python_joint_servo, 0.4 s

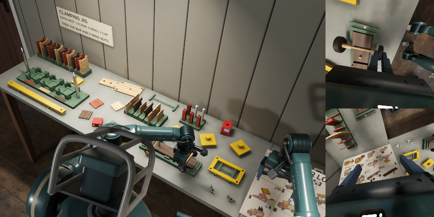R joints 157 73 -128 95 -71 115 -143, 363 -446 1118, 1 0 -100, 29 96 0, 110. L joints 87 -7 -93 59 -91 87 -35, 497 -90 860, 0 1 -100, -98 18 0, 11. Torso joints 327. Base. Camera -320 -273 1983, 69 24 -68, 37 -93 4
right.servo_j([2.732, 1.281, -2.230, 1.663, -1.234, 2.000, -2.497])
right.gripper.move(0.110)
left.servo_j([1.524, -0.117, -1.618, 1.025, -1.591, 1.517, -0.610])
left.gripper.move(0.011)
torso.move(0.327)
base.move(0.000, 0.000, 0.000)

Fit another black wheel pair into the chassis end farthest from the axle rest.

left.servo_j([1.505, -0.119, -1.629, 1.021, -1.602, 1.499, -0.612])
left.gripper.move(0.006)
